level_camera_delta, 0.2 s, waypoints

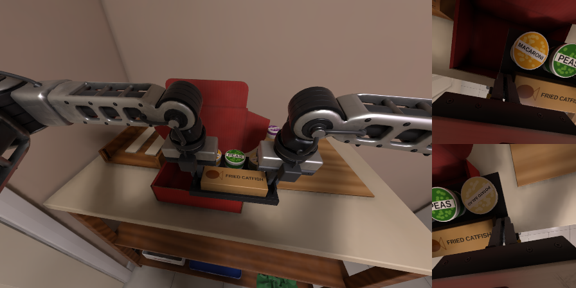R 146 300 236, 2 98 20, 99 1 -12, 6. L -51 299 260, 2 98 19, 99 0 -12, 6. Base. Head 10 38. Camera 441, 0 61 79, 100 0 0

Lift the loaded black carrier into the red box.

R460500512501503500501 L461499517500503500501 B500500500
